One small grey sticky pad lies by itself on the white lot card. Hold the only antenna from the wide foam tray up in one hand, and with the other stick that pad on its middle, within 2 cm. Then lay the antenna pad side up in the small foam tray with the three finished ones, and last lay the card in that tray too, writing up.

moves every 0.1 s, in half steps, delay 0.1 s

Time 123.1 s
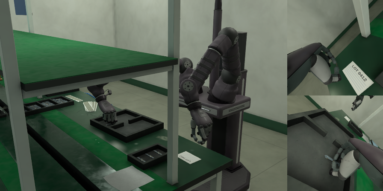C517 R451665654500600500568500427000t517531621i517551622m507535575r491533566l478532560e490587737 L558646549500600500459500591003t517472621i517445623m507463568r491465559l478465553e607539627

Rm500501497
hold
hold
R501496503 L501494503500508500500
R501492503 L502490505500518500500
R501484503 L504482508499530502500
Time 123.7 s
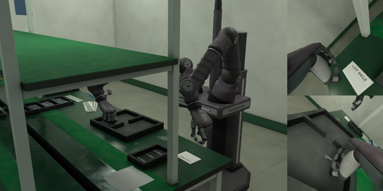C517 R451665654500600500568500427000t517531621i517551623m507536572r491534564l478533557e490587737 L558646549500600500460500592003t517472621i517445623m507463568r491465559l478465553e608539627

R504470501t501505499i501495498m500500499r500500499l500500499 L505476510499540502500
R510440497 L506472513500544500500
R522414491498496499500t501507498i501494497m500500498r500501497l500501498 L506472513500548500500
R555422477500492500500i501493496m500501497l500501498 L506472513500548500500
R587450463500486500500t501508497m500501497r500501497l500501498e509460505 L506472513499548502500
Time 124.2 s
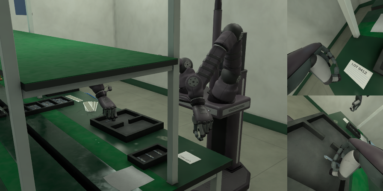C517 R453655653500600500569500428000t517531622i517550623m507536571r491534562l478534556e491580738 L559641551500600500489500599003t517472621i517445623m507463568r491465559l478465553e617533631

R613478451501482498500t501509496i502492495m500501497r500501498l500501498 L504472512499548502500
R623492448501482498500 L504472512499548502500
R625494447500482500500m500501498r500501498l499501498 L504472512500548500500
R627496448500482500500 L506472513500548500500
R627498448498480499500 L504472512500548500500
